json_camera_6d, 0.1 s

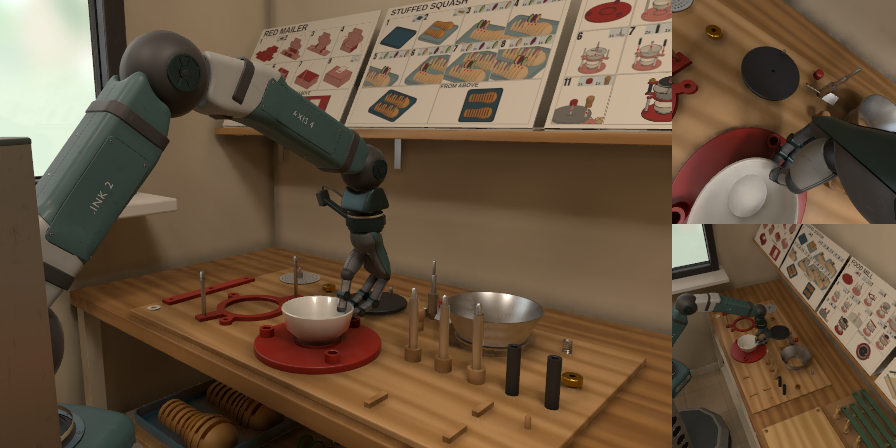R 20 140 959, -48 87 -11, 72 46 52, 0, tips 16 38 124, 24 53 125, 6 53 124. Base. Camera 382, 0 -98 -18
{"arm": {"position": [0.020, 0.140, 0.959], "rotation": [-0.504, -0.169, 0.847, 0.721, 0.458, 0.520], "gripper": 0.000, "thumb": [0.016, 0.038, 0.124], "index": [0.024, 0.053, 0.125], "middle": [0.006, 0.053, 0.124]}, "base": [0.000, 0.000, 0.000]}

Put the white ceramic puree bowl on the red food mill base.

{"arm": {"position": [0.020, 0.140, 0.959], "rotation": [-0.504, -0.169, 0.847, 0.720, 0.460, 0.520], "gripper": 0.003, "thumb": [0.016, 0.036, 0.124], "index": [0.024, 0.055, 0.125], "middle": [0.006, 0.055, 0.124]}, "base": [0.000, 0.000, 0.000]}
